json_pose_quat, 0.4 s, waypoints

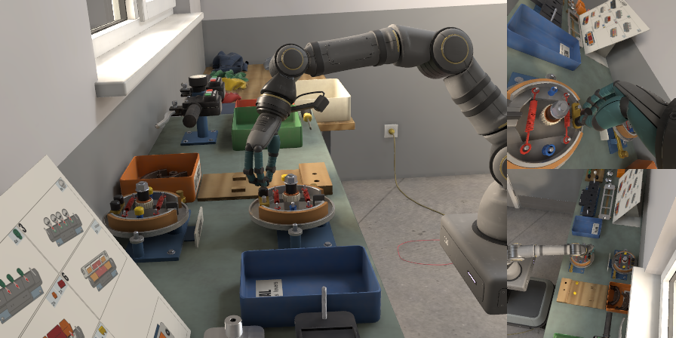R 570 115 102, -1 -1 -100, 63 78 -1, 10, tips 13 29 104, 20 52 105, 5 51 106. Base. Camera 568 1071 463, 2 -94 -34, -100 0 -5
{"arm": {"position": [0.570, 0.115, 0.102], "rotation": [0.002, -0.331, -0.944, 0.006], "gripper": 0.010, "thumb": [0.013, 0.029, 0.104], "index": [0.020, 0.052, 0.105], "middle": [0.005, 0.051, 0.106]}, "base": [0.000, 0.000, 0.000]}

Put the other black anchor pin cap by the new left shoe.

{"arm": {"position": [0.572, 0.134, 0.096], "rotation": [-0.001, -0.322, -0.947, 0.003], "gripper": 0.000, "thumb": [0.013, 0.037, 0.102], "index": [0.019, 0.047, 0.104], "middle": [0.005, 0.046, 0.104]}, "base": [0.000, -0.001, 0.000]}
